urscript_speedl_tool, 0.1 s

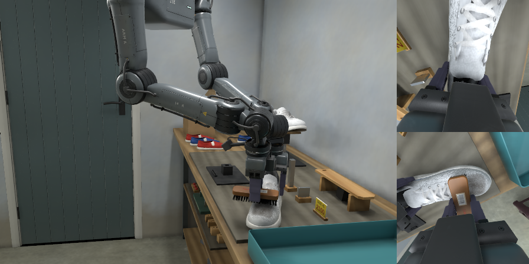R 169 360 888, 5 99 14, -29 15 -95, 35. L 239 402 1026, 0 100 0, -95 0 31, 64. Base. Camera 463, 0 21 98, 100 -2 0

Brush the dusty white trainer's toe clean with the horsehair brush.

speedl(in_tool([0.006, 0.145, 0.022, 0.00, 0.00, 0.00]), a=5) # right
rq_move(186) # right
speedl(in_tool([0.000, 0.000, 0.000, 0.00, 0.00, 0.00]), a=5) # left
rq_move(98) # left
set_base([0.000, 0.000, 0.00])
